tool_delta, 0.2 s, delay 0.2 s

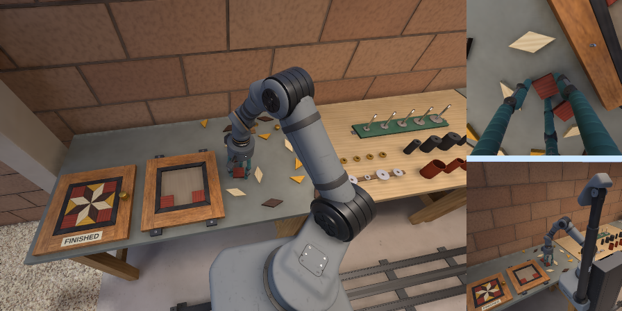R 27 751 498, -1 100 0, -95 -1 -31, 58. Base. Head -10 52. Camera 770, 0 79 62, 100 0 0

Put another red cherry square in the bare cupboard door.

R491526464500500498494 B500500500 E499500
